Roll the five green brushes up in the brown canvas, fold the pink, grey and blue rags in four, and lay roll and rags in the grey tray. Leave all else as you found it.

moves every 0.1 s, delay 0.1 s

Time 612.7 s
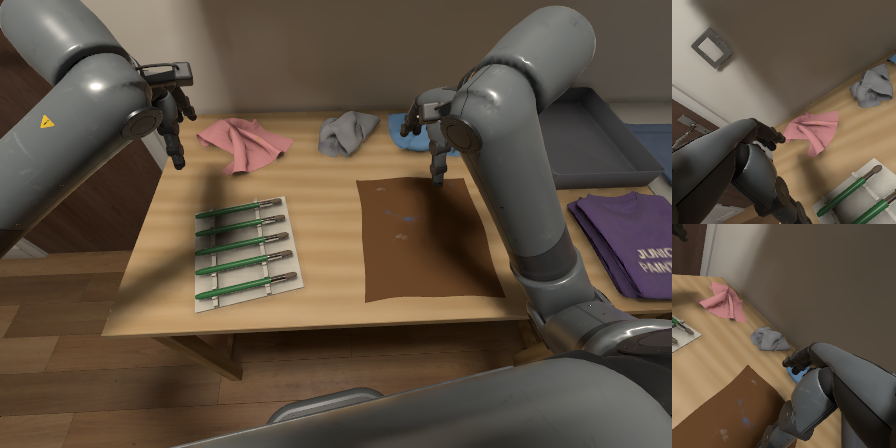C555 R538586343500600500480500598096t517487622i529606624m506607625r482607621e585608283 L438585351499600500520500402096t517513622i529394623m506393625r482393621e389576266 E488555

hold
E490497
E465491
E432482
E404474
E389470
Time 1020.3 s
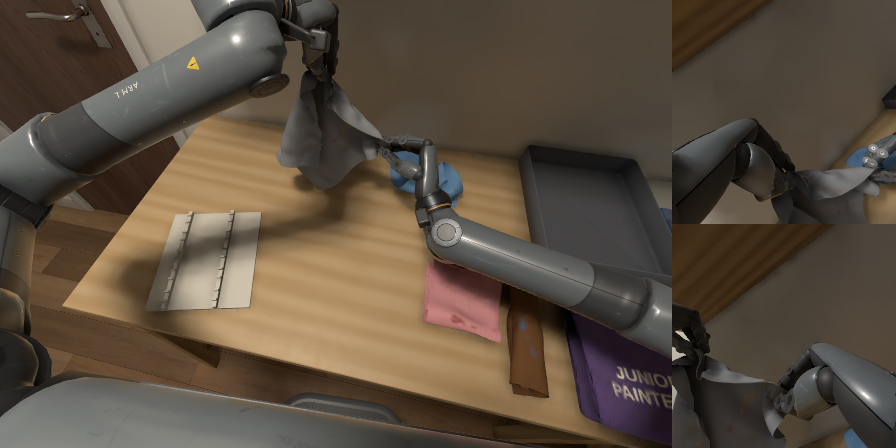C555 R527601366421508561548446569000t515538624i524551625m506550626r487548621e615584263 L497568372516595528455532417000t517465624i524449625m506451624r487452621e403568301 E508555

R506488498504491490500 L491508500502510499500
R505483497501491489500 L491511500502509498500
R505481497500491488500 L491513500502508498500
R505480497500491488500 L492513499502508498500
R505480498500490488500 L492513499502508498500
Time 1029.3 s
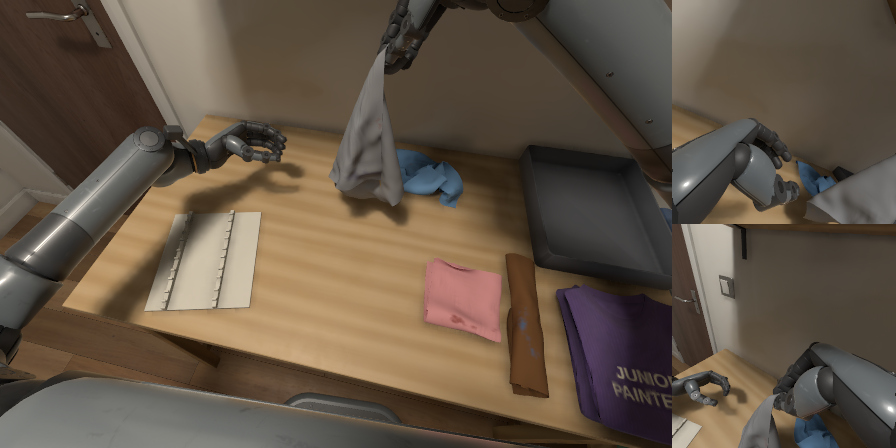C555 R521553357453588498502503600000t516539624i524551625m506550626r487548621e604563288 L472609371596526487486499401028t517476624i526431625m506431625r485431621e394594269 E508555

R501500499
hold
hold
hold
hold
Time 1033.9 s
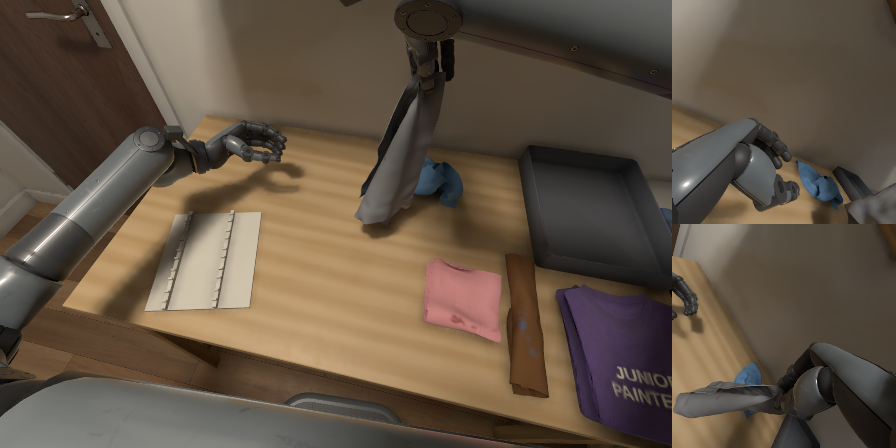C555 R532557346527596496501504600000t516539624i524551625m506550626r487548621e601536291 L472610371596526487486499401028t517476624i526431625m506431625r485431621e394594269 E508555

hold
hold
hold
hold
hold
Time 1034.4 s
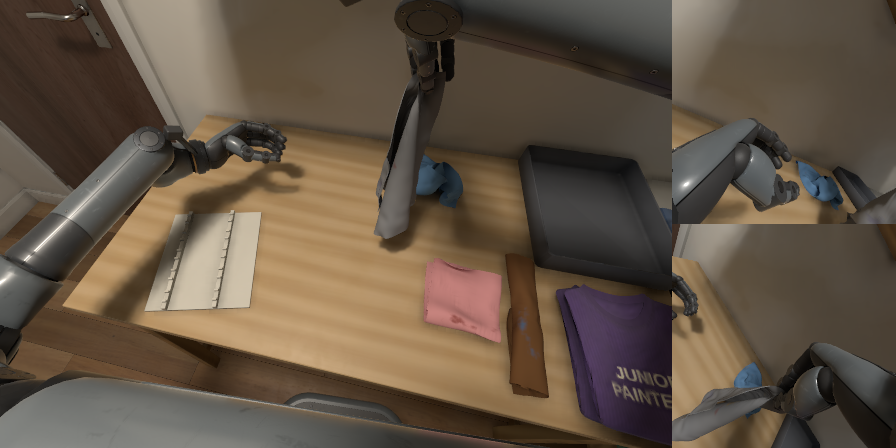C555 R532557346527596496501504600000t516539624i524551625m506550626r487548621e601536291 L472610371596526487486499401028t517476624i526431625m506431625r485431621e394594269 E508555

hold
hold
hold
hold
hold
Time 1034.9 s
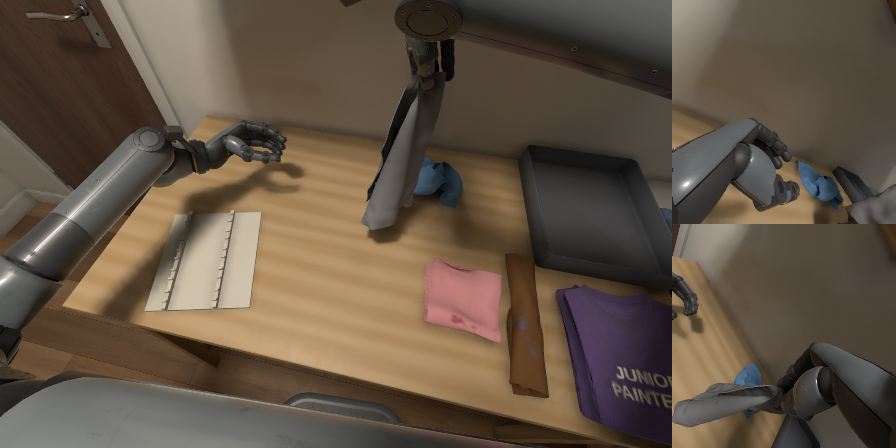C555 R532557346527596496501504600000t516539624i524551625m506550626r487548621e601536291 L472610371596526487486499401028t517476624i526431625m506431625r485431621e394594269 E508555

hold
hold
hold
hold
hold
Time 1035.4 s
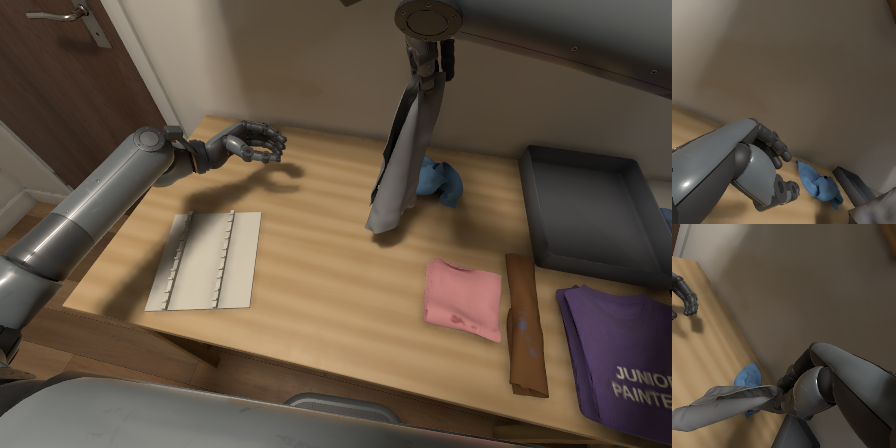C555 R532557346527596496501504600000t516539624i524551625m506550626r487548621e601536291 L472610371596526487486499401028t517476624i526431625m506431625r485431621e394594269 E508555

hold
hold
hold
hold
hold
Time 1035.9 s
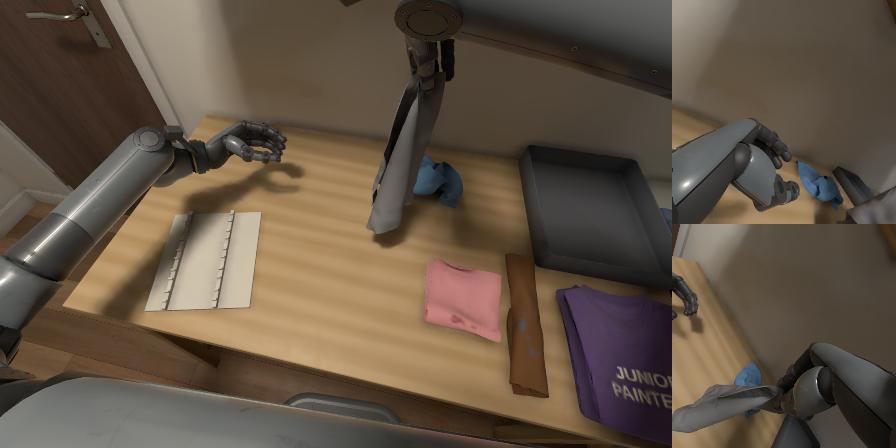C555 R532557346527596496501504600000t516539624i524551625m506550626r487548621e601536291 L472610371596526487486499401028t517476624i526431625m506431625r485431621e394594269 E508555

hold
hold
hold
hold
hold
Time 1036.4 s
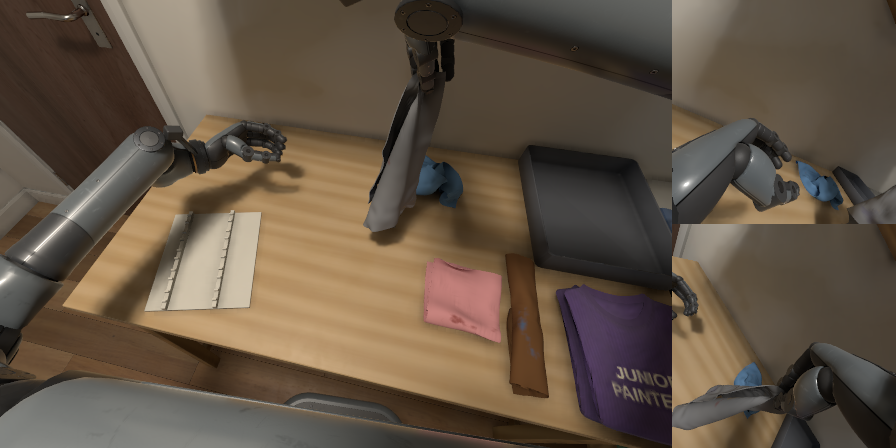C555 R532557346527596496501504600000t516539624i524551625m506550626r487548621e601536291 L472610371596526487486499401028t517476624i526431625m506431625r485431621e394594269 E508555

hold
hold
hold
hold
hold
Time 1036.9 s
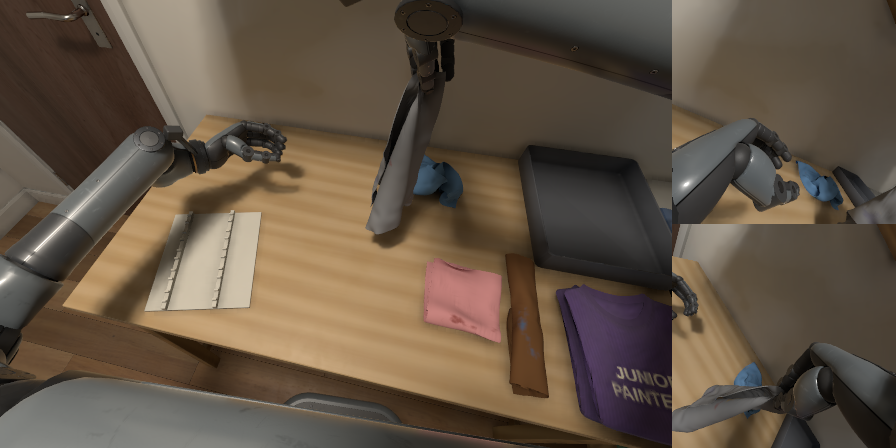C555 R532557346527596496501504600000t516539624i524551625m506550626r487548621e601536291 L472610371596526487486499401028t517476624i526431625m506431625r485431621e394594269 E508555

hold
hold
hold
hold
hold
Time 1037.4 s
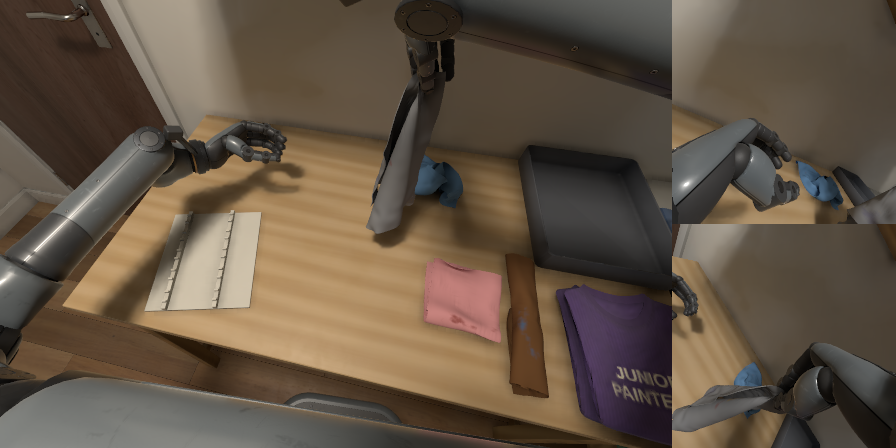C555 R532557346527596496501504600000t516539624i524551625m506550626r487548621e601536291 L472610371596526487486499401028t517476624i526431625m506431625r485431621e394594269 E508555

hold
hold
hold
hold
R500501502500501496500 L503499498500499500500
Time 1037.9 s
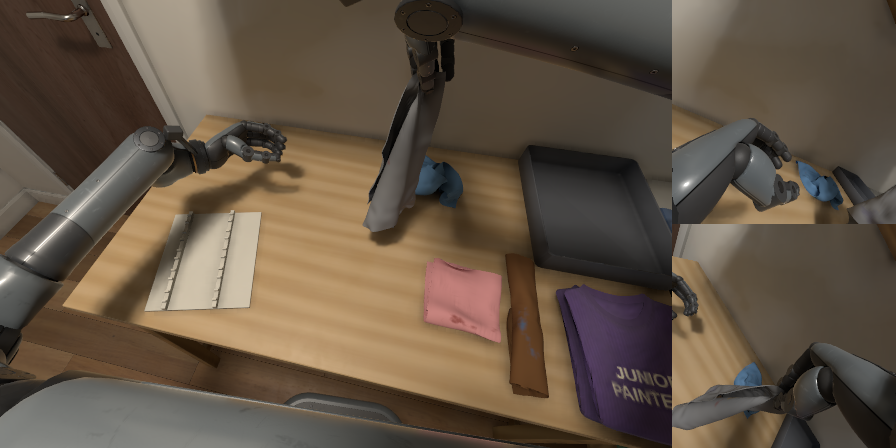C555 R532557346527596496501504600000t516539624i524551625m506550626r487548621e601536291 L472610371596526487486499401028t517476624i526431625m506431625r485431621e394594269 E508555

R501502504500501493500e493490503 L505499497500497500500
R500502505500501492500e493486502 L506500496500497500500
R501502505500501491500e491487503 L506499495500497500500
R501502505500501491500e491488503 L507499496500497500500
R501502505500501492500e490488503 L507499496500497500500
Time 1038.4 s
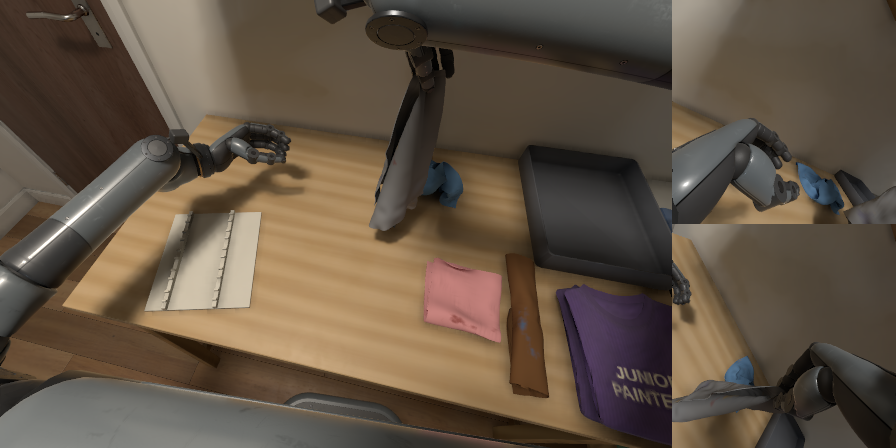C555 R533558349542591495504504600000t516539624i524551625m506550626r487548621e596529293 L475609370596526492492499400028t517476624i526431625m506431625r485431621e392592267 E508555

R501502505500500492500e490489503 L507499496500497500500
R501502506500500492500e490488502 L506498496500497500500
R501501507500501492500e488489503 L506499496500498500500
R500499508499501493500e488490503 L506499496500498500500
R500498510499501494500e489489502 L507499496500497500500
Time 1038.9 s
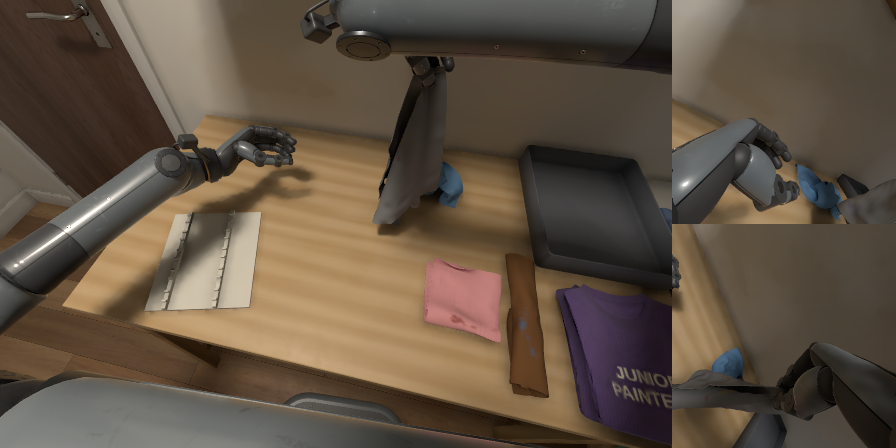C555 R534558353555584493506504600000t516539624i524551625m506550626r487548621e590523295 L479608368597526497497499400028t517476624i526431625m506431625r485431621e389588266 E508555

R501498510499500494500e488490502 L507499496500497500500
R501498510499500494500e488491502 L506499496500497500500e493486503
R501498510500501494500e488491502 L507498495500497500500e495490501
R500497509500501494500e487491502 L507498495500497500500e501503496
R500497509499501494500e488491501 L506499495500497500500e505515491
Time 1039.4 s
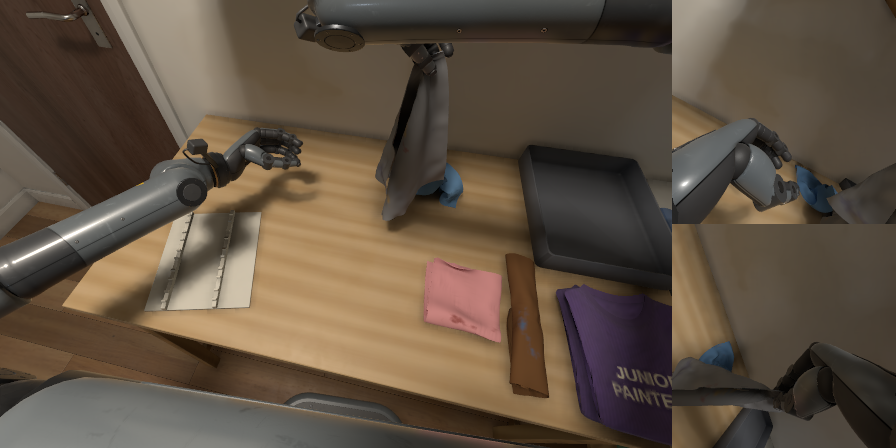C555 R535557358564577491508505600000t516539624i524551625m506550626r487548621e583518296 L482608365596526502502499400028t517476624i526431625m506431625r485431621e387584267 E508555

L503500497e505513493
hold
R501500500
hold
hold
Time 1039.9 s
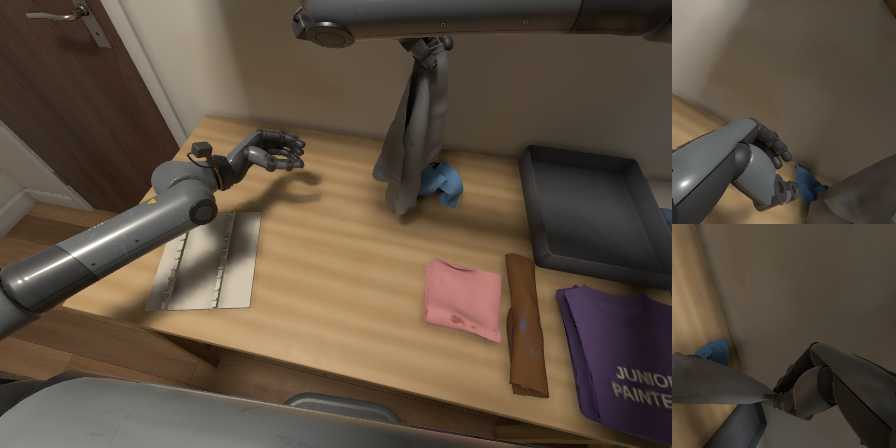C555 R535556360566575490509505599000t516539624i524551625m506550626r487548621e581517296 L483608365596526504504499400028t517476624i526431625m506431625r485431621e388587265 E508555

hold
hold
hold
hold
hold
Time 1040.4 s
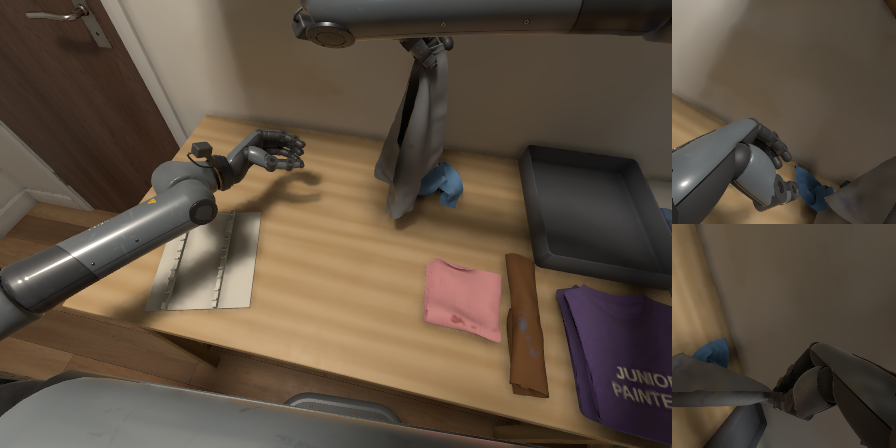C555 R535556360566575490509505599000t516539624i524551625m506550626r487548621e581517296 L483608365596526504504499400028t517476624i526431625m506431625r485431621e388587265 E508555

hold
hold
hold
hold
hold
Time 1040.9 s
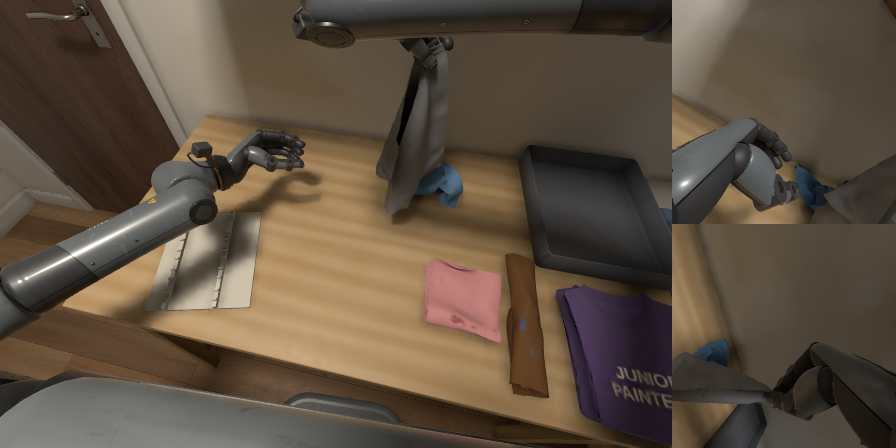C555 R535556360566575490509505599000t516539624i524551625m506550626r487548621e581517296 L483608365596526504504499400028t517476624i526431625m506431625r485431621e388587265 E508555

hold
hold
hold
hold
hold
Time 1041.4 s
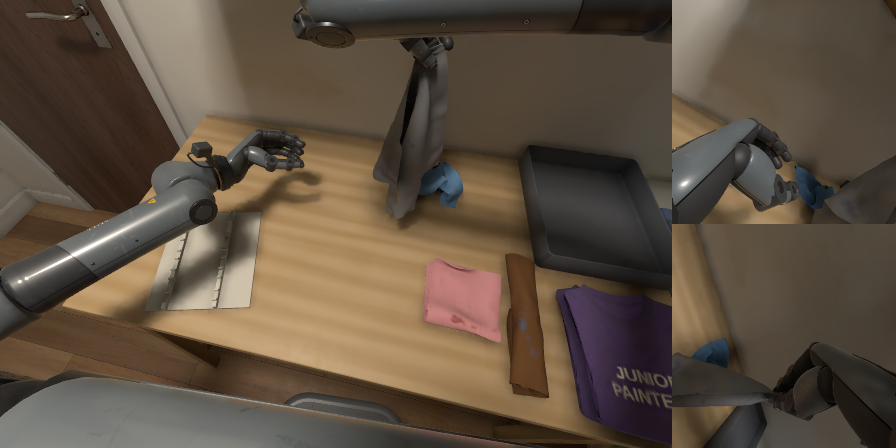C555 R535556360566575490509505599000t516539624i524551625m506550626r487548621e581517296 L483608365596526504504499400028t517476624i526431625m506431625r485431621e388587265 E508555

hold
hold
hold
hold
hold
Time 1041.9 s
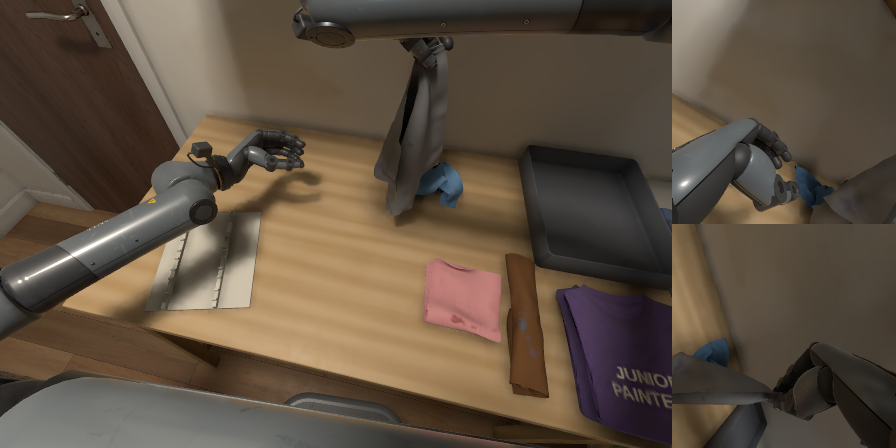C555 R535556360566575490509505599000t516539624i524551625m506550626r487548621e581517296 L483608365596526504504499400028t517476624i526431625m506431625r485431621e388587265 E508555

hold
hold
hold
hold
hold
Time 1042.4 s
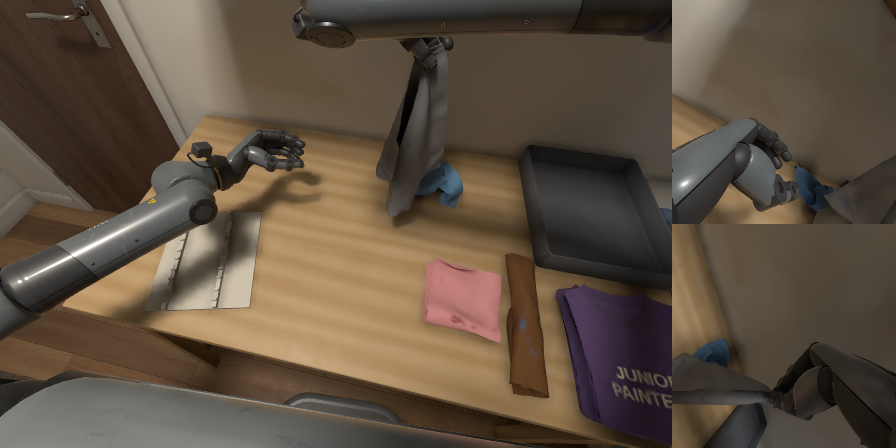C555 R535556360566575490509505599000t516539624i524551625m506550626r487548621e581517296 L483608365596526504504499400028t517476624i526431625m506431625r485431621e388587265 E508555

hold
hold
hold
hold
hold
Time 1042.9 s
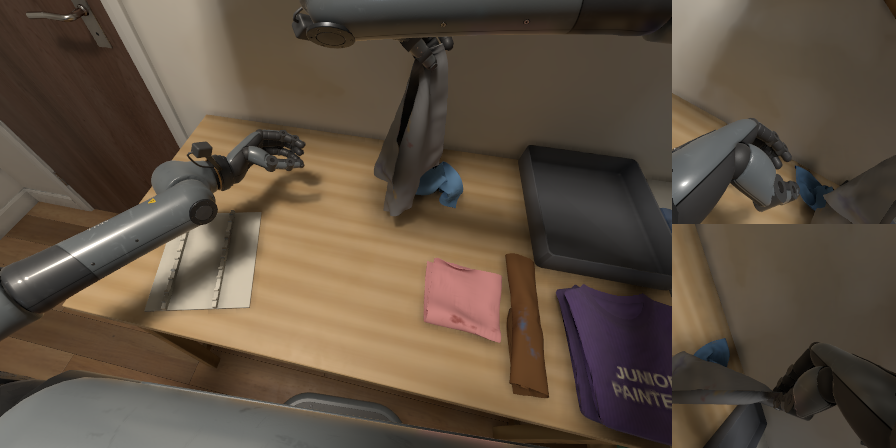C555 R535556360566575490509505599000t516539624i524551625m506550626r487548621e581517296 L483608365596526504504499400028t517476624i526431625m506431625r485431621e388587265 E508555

hold
hold
hold
hold
hold
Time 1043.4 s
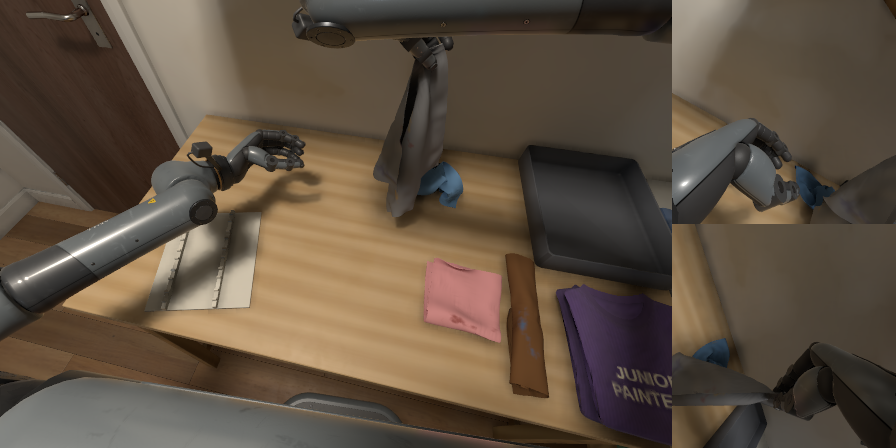C555 R535556360566575490509505599000t516539624i524551625m506550626r487548621e581517296 L483608365596526504504499400028t517476624i526431625m506431625r485431621e388587265 E508555

hold
hold
hold
hold
hold
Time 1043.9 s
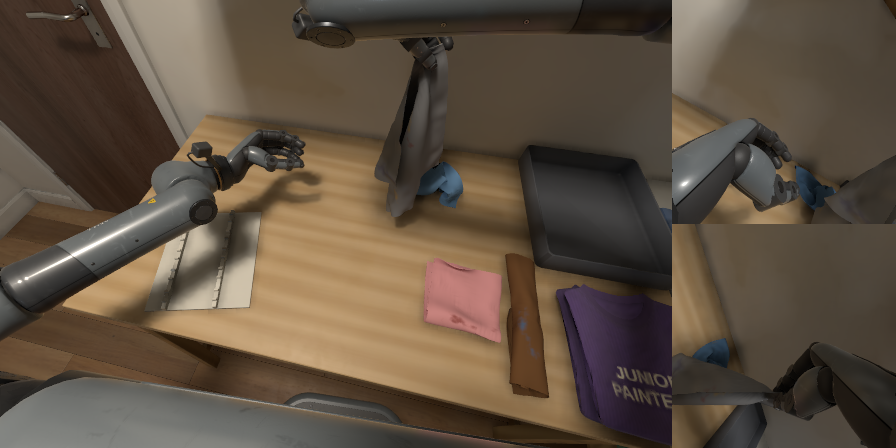C555 R535556360566575490509505599000t516539624i524551625m506550626r487548621e581517296 L483608365596526504504499400028t517476624i526431625m506431625r485431621e388587265 E508555

hold
hold
hold
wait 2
R498501496496495499500e501493496
R497502492493491499500e502487493
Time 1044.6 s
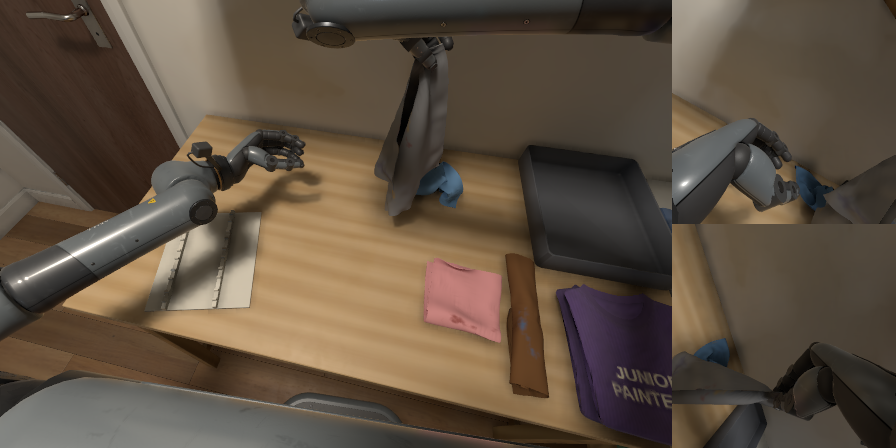C555 R535557359567574490506508600000t516539624i524551625m506550626r487548621e581515295 L483608365596526504504499400028t517476624i526431625m506431625r485431621e388587265 E508555

R496501490492490500500e504491494
R497501489491491500500e505497496
R497501490491491500500
R497501491491490500500
R496502491491490499500
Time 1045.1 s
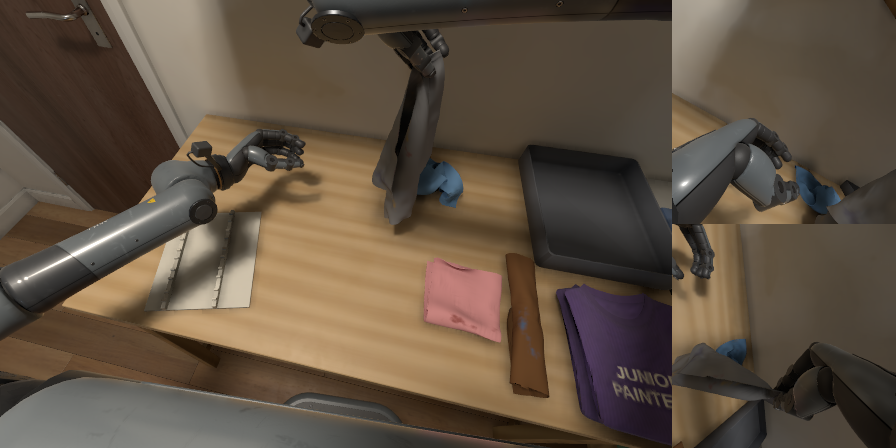C555 R533557353569572491487524596000t516539624i524551625m506550626r487548621e584513293 L483608365596526504504499400028t517476624i526431625m506431625r485431621e388587265 E508555

R496502490492490499500
R496501490492490500500
R497501491491491500500
R498501493492490498500
R498501496494488496500
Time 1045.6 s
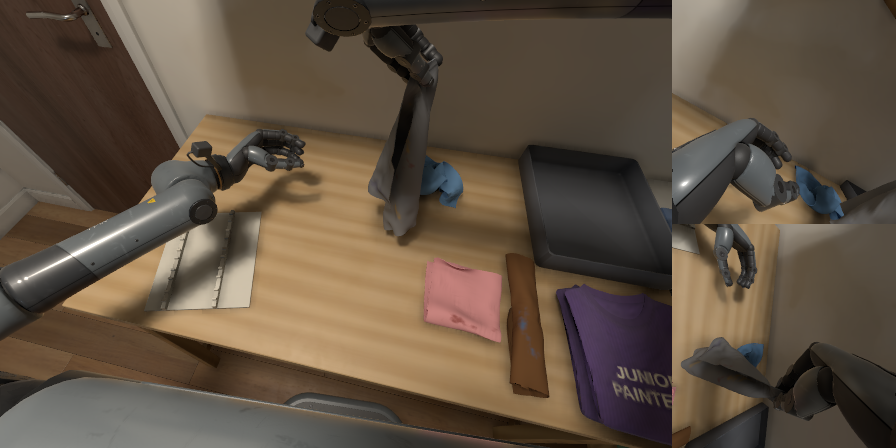C555 R531558349572569493470539587000t516539624i524551625m506550626r487548621e586513292 L483608365596526504504499400028t517476624i526431625m506431625r485431621e388587265 E508555

R498501497494488496500
R498501497494488496500
R498501497494488496500
R498501497494488496500
R498501497494488496500
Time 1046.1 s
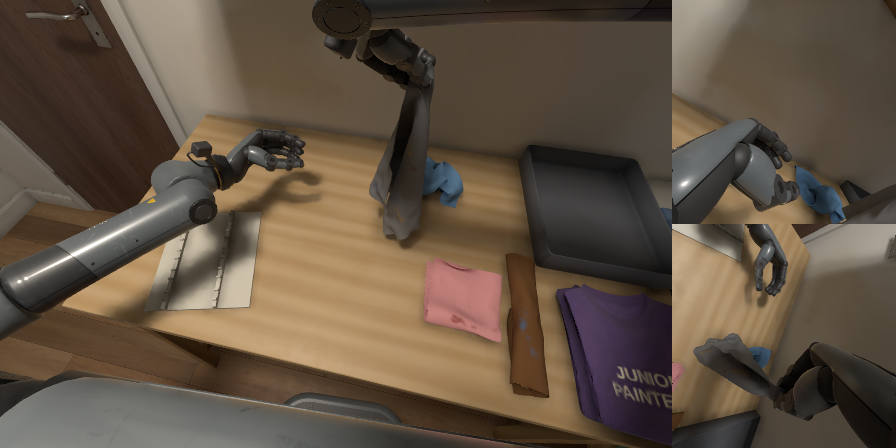C555 R530558348577563504455552573000t516539624i524551625m506550626r487548621e586514292 L483608365596526504504499400028t517476624i526431625m506431625r485431621e388587265 E508555

R498500497494488496500e500497499
R498500497494487496500
R498500497494488496500
R499500499496488497500
R500498502499487499500
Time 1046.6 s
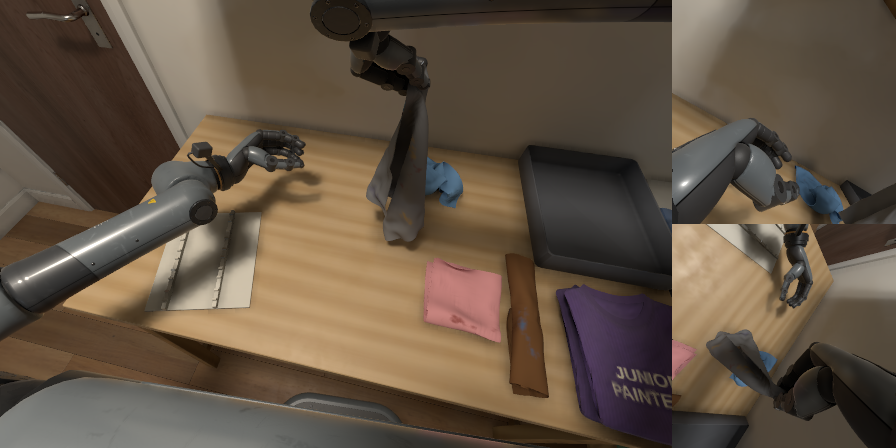C555 R529559347579559516443562554000t516539624i524551625m506550626r487548621e587514292 L483608365596526504504499400028t517476624i526431625m506431625r485431621e388587265 E508555

R501498503500487499500
R501497503499487499500
R500497503499487499500
R500498503500487499500
R500498503500488499500e509507498
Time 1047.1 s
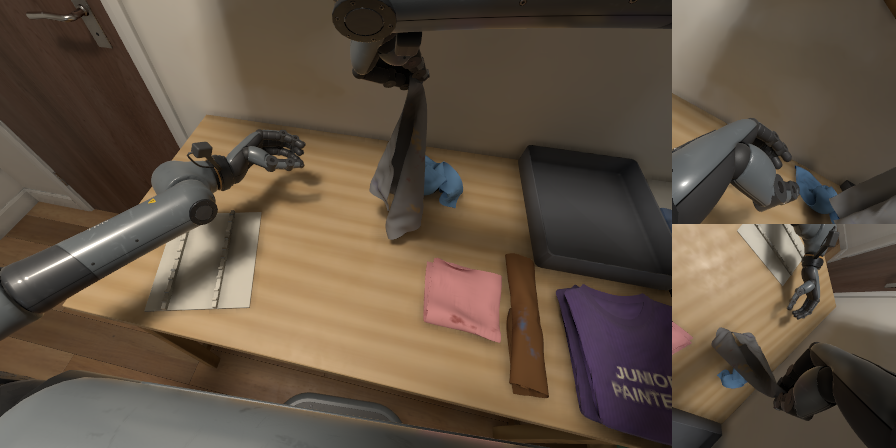C555 R529557349574558535433563538000t516539624i524551625m506550626r487548621e592515290 L483608365596526504504499400028t517476624i526431625m506431625r485431621e388587265 E508555

R501498503499488499500
hold
R500499500500498500500
hold
hold
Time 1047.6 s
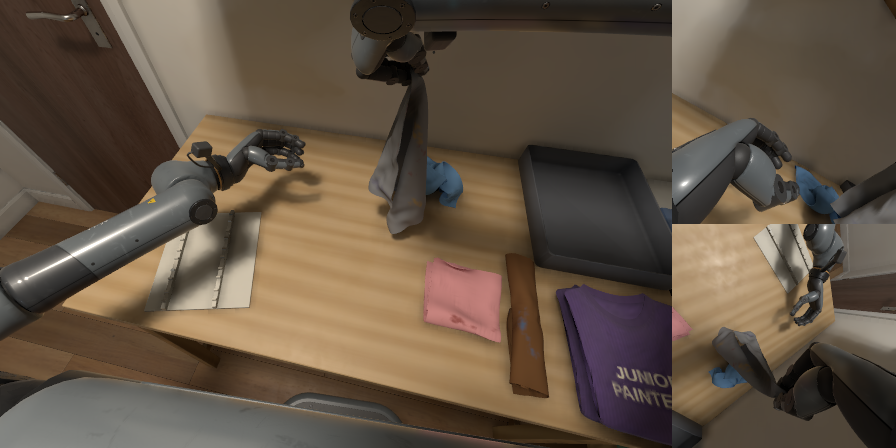C555 R529557350570557543429564530000t516539624i524551625m506550626r487548621e594517290 L483608365596526504504499400028t517476624i526431625m506431625r485431621e388587265 E508555

hold
hold
hold
hold
hold
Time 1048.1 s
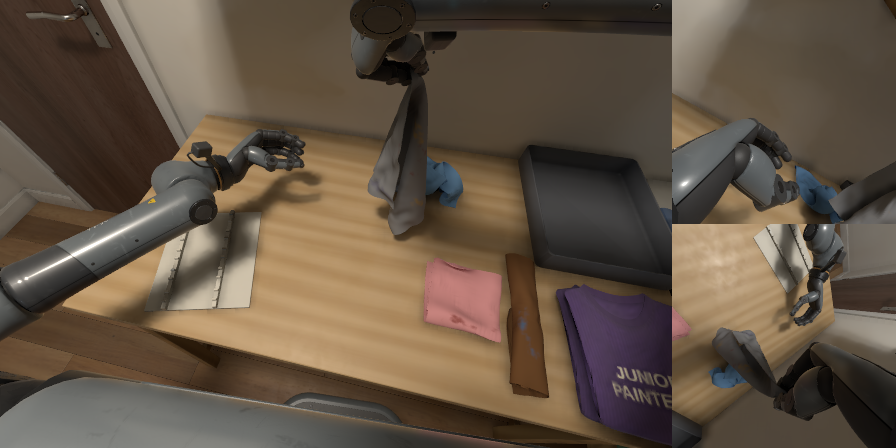C555 R529557350570557543429564530000t516539624i524551625m506550626r487548621e594517290 L483608365596526504504499400028t517476624i526431625m506431625r485431621e388587265 E508555

hold
hold
hold
hold
hold
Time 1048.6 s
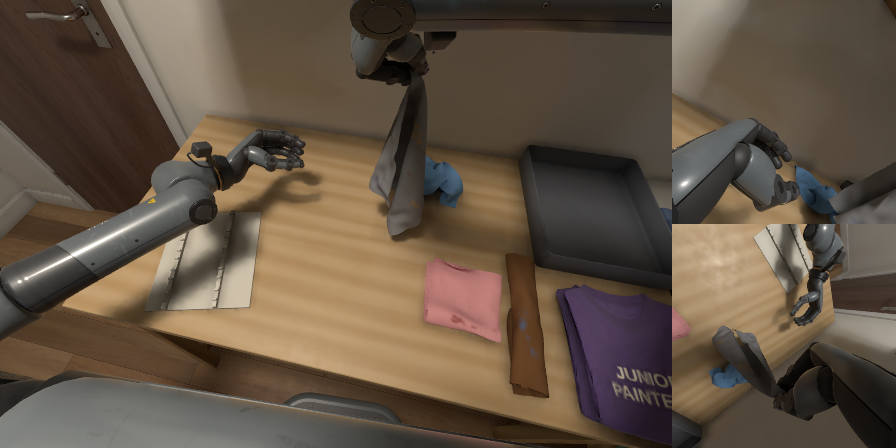C555 R529557350570557543429564530000t516539624i524551625m506550626r487548621e594517290 L483608365596526504504499400028t517476624i526431625m506431625r485431621e388587265 E508555

hold
hold
hold
hold
hold
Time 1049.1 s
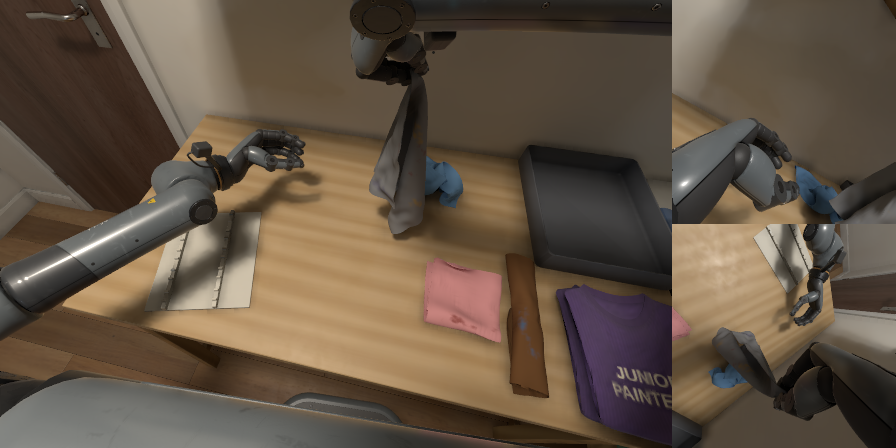C555 R529557350570557543429564530000t516539624i524551625m506550626r487548621e594517290 L483608365596526504504499400028t517476624i526431625m506431625r485431621e388587265 E508555

hold
hold
hold
hold
hold
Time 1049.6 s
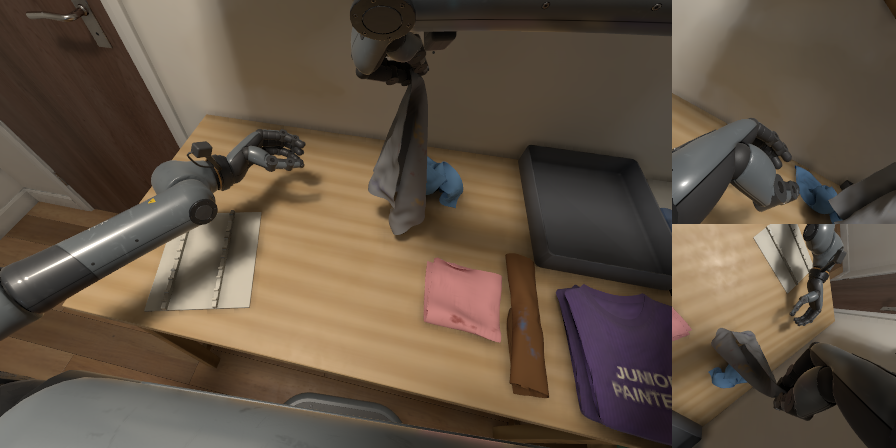C555 R529557350570557543429564530000t516539624i524551625m506550626r487548621e594517290 L483608365596526504504499400028t517476624i526431625m506431625r485431621e388587265 E508555

hold
hold
hold
hold
hold
